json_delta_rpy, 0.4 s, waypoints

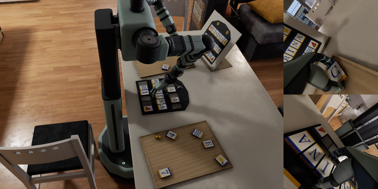R 182 -41 22, -1 1 -100, -100 -4 1, 65, tips 13 -1 105, 20 77 105, 5 77 105, -8 35 50. L 429 244 22, -1 0 -100, -98 19 1, 54, tips 13 -6 105, 20 -73 105, 5 -73 105, -9 -34 55. Base. Camera -74 -1090 1170, 9 68 -73, 99 -13 0

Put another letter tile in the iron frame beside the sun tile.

{"right": {"position": {"x": 0.1, "y": 0.0, "z": 0.0}, "grip": 0.79, "thumb": {"thumb_x": 0.0, "thumb_y": 1.3, "thumb_z": 0.0}, "index": {"index_x": 0.0, "index_y": 0.6, "index_z": -0.1}, "middle": {"middle_x": 0.0, "middle_y": 0.7, "middle_z": 0.0}, "ring": {"ring_x": 0.0, "ring_y": -0.9, "ring_z": 5.4}}, "left": {"position": {"x": 0.1, "y": 0.0, "z": 0.0}, "rotation": {"roll": 0.1, "pitch": 0.0, "yaw": 0.0}, "grip": 0.46, "thumb": {"thumb_x": 0.8, "thumb_y": -14.5, "thumb_z": -1.1}, "index": {"index_x": 0.1, "index_y": 6.9, "index_z": 0.0}, "middle": {"middle_x": 0.0, "middle_y": 7.0, "middle_z": -1.0}, "ring": {"ring_x": 0.5, "ring_y": 0.0, "ring_z": -2.7}}, "base": {"forward": 0.0, "left": -0.1, "turn_left": 0.0}}
